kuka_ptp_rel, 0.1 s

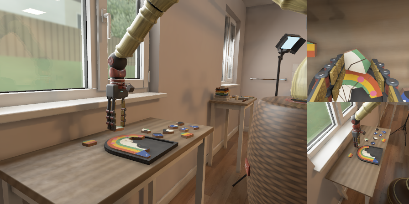R joints 19 47 25 63 0 45 -1, 713 -239 68, 1 0 -100, -32 -95 0, 54. Torso joints 314. Camera 296 576 289, 29 -95 -13, -96 -30 2

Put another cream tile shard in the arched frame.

PTP_REL {A1 0.08, A2 -3.31, A3 1.99, A4 3.99, A5 -0.26, A6 -2.77, A7 1.89}
GRIP(49.6)
